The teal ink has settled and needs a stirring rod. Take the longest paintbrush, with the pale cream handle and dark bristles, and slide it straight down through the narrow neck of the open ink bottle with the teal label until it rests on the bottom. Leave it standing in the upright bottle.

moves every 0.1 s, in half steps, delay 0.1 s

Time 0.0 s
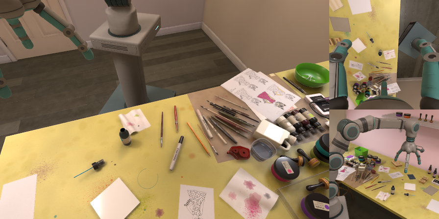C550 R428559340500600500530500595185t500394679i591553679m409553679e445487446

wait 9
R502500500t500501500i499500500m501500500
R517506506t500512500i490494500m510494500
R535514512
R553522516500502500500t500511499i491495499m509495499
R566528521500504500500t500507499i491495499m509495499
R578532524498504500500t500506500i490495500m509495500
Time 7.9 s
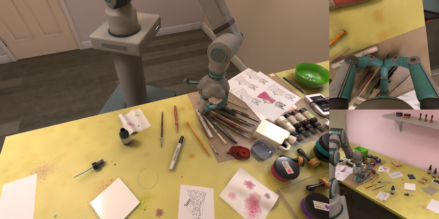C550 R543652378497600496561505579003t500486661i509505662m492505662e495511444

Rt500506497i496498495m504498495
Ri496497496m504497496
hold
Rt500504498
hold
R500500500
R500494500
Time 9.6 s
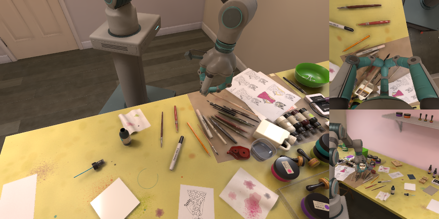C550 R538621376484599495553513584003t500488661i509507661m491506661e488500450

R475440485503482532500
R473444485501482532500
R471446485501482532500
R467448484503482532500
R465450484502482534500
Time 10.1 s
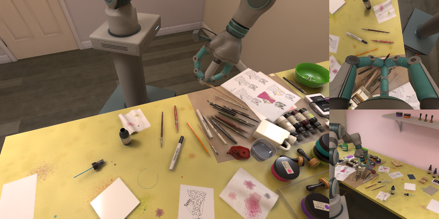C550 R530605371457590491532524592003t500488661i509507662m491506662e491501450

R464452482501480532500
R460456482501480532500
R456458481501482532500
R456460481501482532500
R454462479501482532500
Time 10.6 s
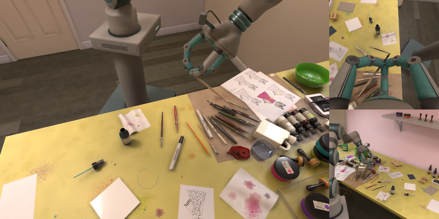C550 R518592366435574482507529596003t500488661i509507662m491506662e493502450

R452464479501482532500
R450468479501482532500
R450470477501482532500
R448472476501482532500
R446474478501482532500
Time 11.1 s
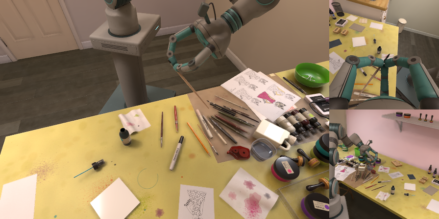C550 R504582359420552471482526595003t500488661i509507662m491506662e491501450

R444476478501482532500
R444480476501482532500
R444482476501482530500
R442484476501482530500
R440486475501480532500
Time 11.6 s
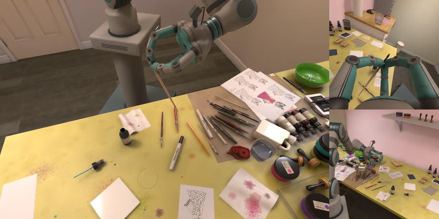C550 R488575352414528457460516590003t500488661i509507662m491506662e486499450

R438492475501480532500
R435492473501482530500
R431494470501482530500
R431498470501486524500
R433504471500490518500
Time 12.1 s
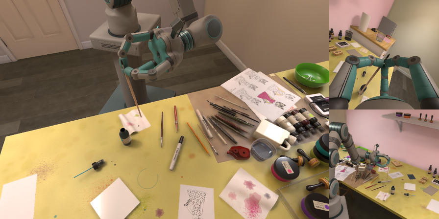C550 R470572344418504442442501582003t500488661i509507662m491506662e478497448

R444506474499492510500
R460506482500496504500
R479504492
hold
hold
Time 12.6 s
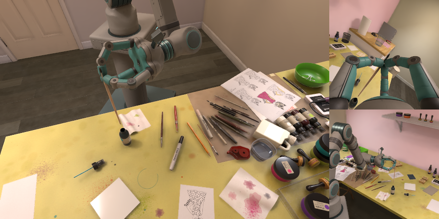C550 R459573339421498439439497579003t500488661i509507662m491506662e472497445

hold
R500508500
R498518498
R498522498
R498522498
R498524500
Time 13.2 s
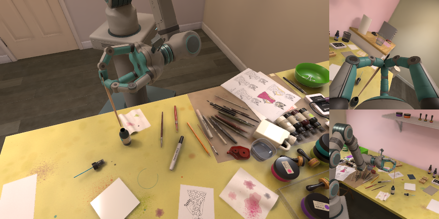C550 R459577338421498439439497579003t500488661i509507662m491506662e473498443

R500524500
R500526500
R500530500
R500534500
R500538500
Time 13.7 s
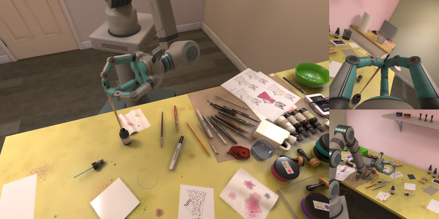C550 R459584338421498439439497579003t500488661i509507662m491506662e475502440

R500540500
R500540500
R500538500
R500538500
R500534500
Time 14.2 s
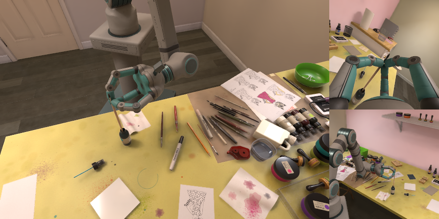C550 R459595338421498439439497579003t500488661i509507662m491506662e478508435

R500530500
R500520500
R500516500
R500510500
R500506500
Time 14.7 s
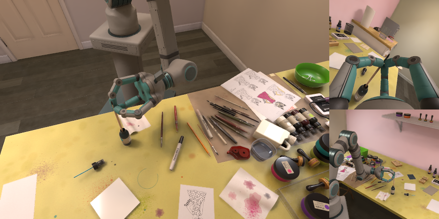C550 R459602338421498439439497579003t500488661i509507662m491506661e481513431

R500504500502500502500
hold
hold
R500500500500500500500
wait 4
Rt500496504i503500502m496500502
Rt500476513i522511512m477511512
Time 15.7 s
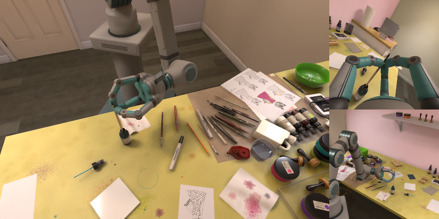C550 R459602338421498439439496579003t500488661i509507662m492506661e481513431

Rt500464517i539521516m461521516
Rt500461513i540522514m461523514
Rt500473506
Rt500486501i512507502m488507502
hold
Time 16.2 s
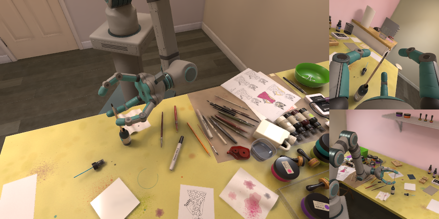C550 R459602338421498439439496579095t500444679i550529678m450529678e481513431

Rt500497499
Rt500498500
hold
R504500504t500499501
R507502509
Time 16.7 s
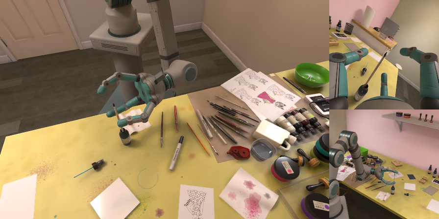C550 R459602338421498439439496579100t500440678i552530679m448530679e481513431

R517502514
R528500521
R541498531
R548494537
R552488540
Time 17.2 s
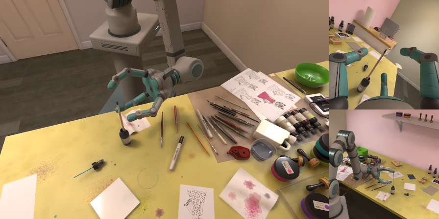C550 R467602344421498439439496579101t500439679i552530679m448530679e485513434

R552484540
R545484533
R533484526
R518488516
R508496505
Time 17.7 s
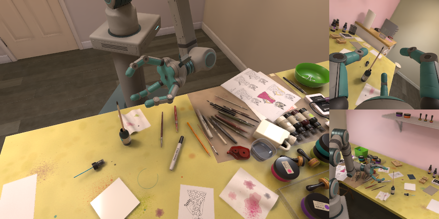C550 R479598353421498439439496579101t500439679i552530679m448530679e490511441

hold
R500500500
hold
hold
hold
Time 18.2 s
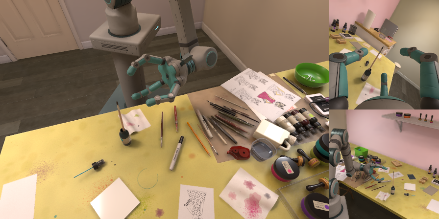C550 R479598354421498439439496579101t500439679i552530679m448530679e491511442

hold
hold
hold
hold
hold
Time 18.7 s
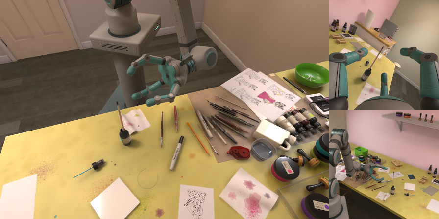C550 R479598354421498439439496579101t500439679i552530679m448530679e491511442

done
